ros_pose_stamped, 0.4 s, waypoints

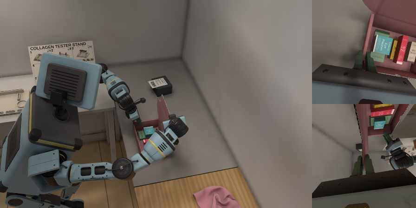R 684 -102 266, 10 79 -61, -99 0 -17, 9. L 565 96 76, 41 0 -91, 0 -100 0, 10. Base. Camera 271 -1158 1464, 21 69 -69, 97 -25 5
right_pose: {position: {x: 0.6843, y: -0.1022, z: 0.2664}, orientation: {x: -0.660, y: 0.608, z: 0.254, w: 0.361}}
right_gripper: {position: 0.0092}
left_pose: {position: {x: 0.5652, y: 0.0955, z: 0.0761}, orientation: {x: -0.978, y: 0.001, z: -0.208, w: 0.001}}
left_gripper: {position: 0.0098}
base: {forward: 0.0000, left: 0.0000, turn_left: 0.000}

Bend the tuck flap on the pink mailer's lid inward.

right_pose: {position: {x: 0.6766, y: -0.0978, z: 0.2606}, orientation: {x: -0.682, y: 0.569, z: 0.186, w: 0.420}}
right_gripper: {position: 0.0095}
left_pose: {position: {x: 0.5665, y: 0.0953, z: 0.0721}, orientation: {x: -0.978, y: 0.001, z: -0.209, w: 0.001}}
left_gripper: {position: 0.0064}
base: {forward: -0.0001, left: 0.0000, turn_left: 0.000}
